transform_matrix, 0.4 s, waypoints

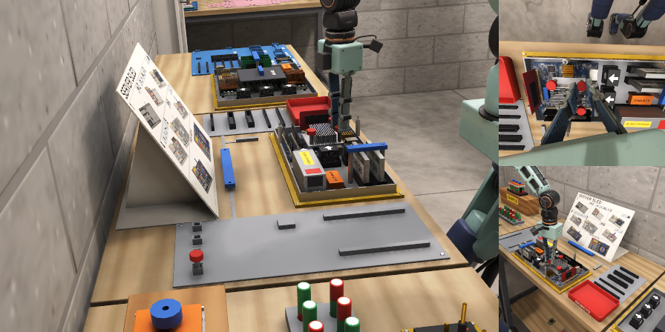R 333 -211 75, 0 0 -100, -28 96 0, 20. Base. Camera 637 1000 511, -7 -92 -40, -99 10 -6
matrix: -0.959 -0.285 0.000 0.333 -0.285 0.959 0.000 -0.211 0.000 0.000 -1.000 0.075; gripper: 0.020
base: 0.000 0.000 0.000

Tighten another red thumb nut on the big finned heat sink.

matrix: -0.791 0.612 0.003 0.335 0.612 0.791 -0.002 -0.211 -0.004 0.000 -1.000 0.076; gripper: 0.011
